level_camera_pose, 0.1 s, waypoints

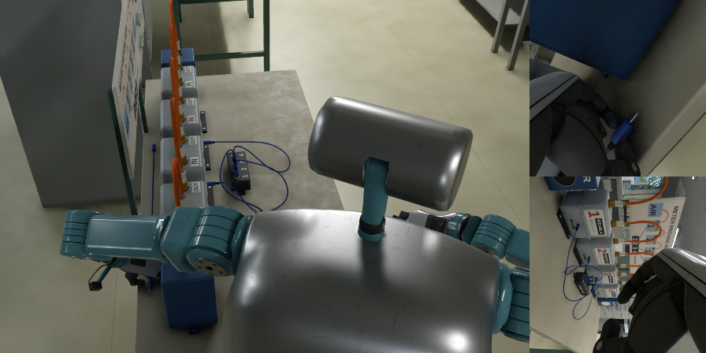R 324 944 983, -5 67 75, -95 -26 17, 13, tips 18 28 106, 17 67 107, 7 44 74. L -308 1204 1039, -3 96 26, -100 0 -9, 9, tips 17 -30 107, 18 -64 108, 6 -43 74. Base. Camera 1204, 0 63 78, 100 1 0
R581736496495567575405474517013t500500500i500500500m500500500 L423801510497596526400500491009t500500500i500500500m500500500 B500500500

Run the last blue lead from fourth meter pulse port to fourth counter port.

R581736496496567574405474519014i500499500 L423802510497596526400500491010t500500499i499500501
